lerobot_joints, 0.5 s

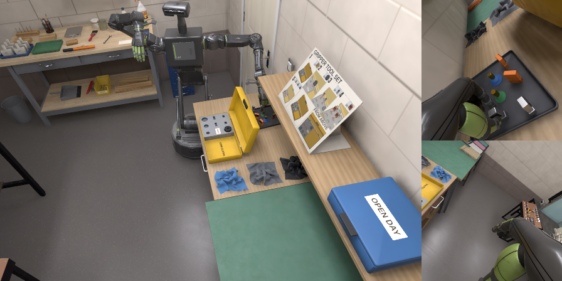R joints -17 134 60 103 -67 83 -131, 406 -212 505, 0 0 -100, 100 0 0, 96, tips 15 -12 123, 21 106 124, 4 106 125, -13 107 122, -28 104 102. L joints 83 92 -108 95 63 -33 39, 416 566 56, 0 0 -100, -94 -33 0, 4, tips 16 -33 124, 16 -61 125, 6 -44 74, -10 -40 66, -21 -39 60. Torso joints 423. Base. Camera 2005 266 1397, -68 -4 -73, 0 100 -6
{"right_j1.pos": -17.3, "right_j2.pos": 133.9, "right_j3.pos": 60.2, "right_j4.pos": 102.7, "right_j5.pos": -66.9, "right_j6.pos": 82.8, "right_j7.pos": -131.2, "right_grip.pos": 100, "right_thumb_x.pos": 15.0, "right_thumb_y.pos": -12.0, "right_thumb_z.pos": 123.1, "right_index_x.pos": 21.1, "right_index_y.pos": 105.6, "right_index_z.pos": 124.2, "right_middle_x.pos": 4.0, "right_middle_y.pos": 106.3, "right_middle_z.pos": 125.3, "right_ring_x.pos": -12.5, "right_ring_y.pos": 106.7, "right_ring_z.pos": 121.6, "right_little_x.pos": -28.1, "right_little_y.pos": 104.4, "right_little_z.pos": 102.2, "left_j1.pos": 83.4, "left_j2.pos": 92.4, "left_j3.pos": -108.1, "left_j4.pos": 94.8, "left_j5.pos": 63.4, "left_j6.pos": -32.6, "left_j7.pos": 39.0, "left_grip.pos": 5, "left_thumb_x.pos": 15.6, "left_thumb_y.pos": -32.9, "left_thumb_z.pos": 124.0, "left_index_x.pos": 15.9, "left_index_y.pos": -61.1, "left_index_z.pos": 125.2, "left_middle_x.pos": 6.4, "left_middle_y.pos": -43.7, "left_middle_z.pos": 74.4, "left_ring_x.pos": -9.9, "left_ring_y.pos": -40.2, "left_ring_z.pos": 66.0, "left_little_x.pos": -21.3, "left_little_y.pos": -38.8, "left_little_z.pos": 59.9, "t1.pos": 422.7, "forward.pos": 0.0, "left.pos": 0.0, "turn_left.pos": 0.0}

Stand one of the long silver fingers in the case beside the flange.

{"right_j1.pos": -17.3, "right_j2.pos": 133.9, "right_j3.pos": 60.2, "right_j4.pos": 102.7, "right_j5.pos": -66.9, "right_j6.pos": 82.8, "right_j7.pos": -131.2, "right_grip.pos": 100, "right_thumb_x.pos": 14.9, "right_thumb_y.pos": -12.0, "right_thumb_z.pos": 123.1, "right_index_x.pos": 21.1, "right_index_y.pos": 105.6, "right_index_z.pos": 124.3, "right_middle_x.pos": 3.9, "right_middle_y.pos": 106.3, "right_middle_z.pos": 125.3, "right_ring_x.pos": -12.6, "right_ring_y.pos": 106.7, "right_ring_z.pos": 121.6, "right_little_x.pos": -28.2, "right_little_y.pos": 104.3, "right_little_z.pos": 102.2, "left_j1.pos": 83.4, "left_j2.pos": 92.4, "left_j3.pos": -108.1, "left_j4.pos": 94.8, "left_j5.pos": 63.4, "left_j6.pos": -32.6, "left_j7.pos": 39.0, "left_grip.pos": 0, "left_thumb_x.pos": 16.3, "left_thumb_y.pos": -44.1, "left_thumb_z.pos": 120.4, "left_index_x.pos": 17.4, "left_index_y.pos": -48.5, "left_index_z.pos": 121.3, "left_middle_x.pos": 6.4, "left_middle_y.pos": -43.7, "left_middle_z.pos": 71.4, "left_ring_x.pos": -9.9, "left_ring_y.pos": -40.2, "left_ring_z.pos": 63.1, "left_little_x.pos": -20.8, "left_little_y.pos": -38.8, "left_little_z.pos": 56.8, "t1.pos": 422.7, "forward.pos": 0.1, "left.pos": -0.1, "turn_left.pos": 0.0}
